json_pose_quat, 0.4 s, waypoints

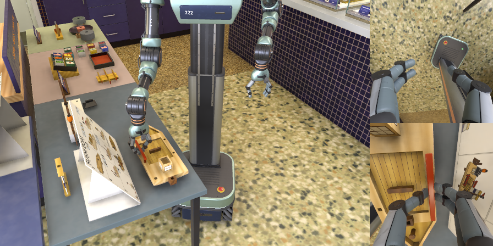R 492 -266 88, 4 -4 -100, 52 -86 6, 5, tips 0 -12 145, 12 10 146, -12 11 146. L 100 277 165, 0 2 -100, 28 -96 -1, 64, tips 0 41 145, 12 -40 146, -12 -40 146. Base. Camera 1539 65 1024, -80 -10 -59, -10 99 -2
{"right": {"position": [0.492, -0.266, 0.088], "rotation": [0.025, 0.963, 0.268, 0.016], "gripper": 0.005, "thumb": [0.000, -0.012, 0.145], "index": [0.012, 0.010, 0.146], "middle": [-0.012, 0.011, 0.146]}, "left": {"position": [0.100, 0.277, 0.165], "rotation": [0.008, -0.990, -0.141, -0.002], "gripper": 0.064, "thumb": [0.000, 0.041, 0.145], "index": [0.012, -0.040, 0.146], "middle": [-0.012, -0.040, 0.146]}, "base": [0.000, 0.000, 0.000]}

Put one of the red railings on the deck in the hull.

{"right": {"position": [0.493, -0.265, 0.088], "rotation": [0.023, 0.963, 0.268, 0.013], "gripper": 0.006, "thumb": [0.000, -0.013, 0.145], "index": [0.012, 0.012, 0.146], "middle": [-0.012, 0.012, 0.146]}, "left": {"position": [0.101, 0.277, 0.165], "rotation": [0.009, -0.990, -0.144, -0.002], "gripper": 0.065, "thumb": [0.000, 0.042, 0.145]}}
